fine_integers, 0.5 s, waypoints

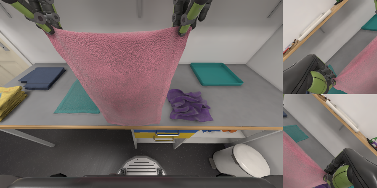R 321 -75 1297, 14 3 -99, 97 20 14, 1, tips 16 33 124, 21 48 125, 4 49 126, -13 47 122, -28 49 109. L 321 175 1298, 14 -4 -99, -97 21 -15, 0, tips 16 -37 124, 22 -50 125, 4 -49 126, -12 -47 122, -27 -50 110. Base. Head 0 49. Camera 99 1 1345, 66 0 -75, 0 -100 0
32146,-7461,129713,19191,23669,1722,52,1571,3293,12386,2106,4825,12499,417,4866,12576,-1287,4681,12194,-2762,4876,10931,32089,17507,129794,-19110,23750,-1818,0,1561,-3708,12382,2157,-4954,12541,417,-4872,12590,-1246,-4719,12168,-2720,-4952,10961,0,0,0,-5,8494

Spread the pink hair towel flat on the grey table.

31107,-7292,129020,19193,23677,1725,0,2152,7719,9890,1804,2297,11120,546,3482,11771,-1287,4677,12194,-2749,4952,10930,31099,17842,129120,-19125,23758,-1857,0,2135,-8037,9792,1750,-2357,11112,527,-3396,11735,-1246,-4790,12166,-2712,-4949,10961,2,16,1,7,8494
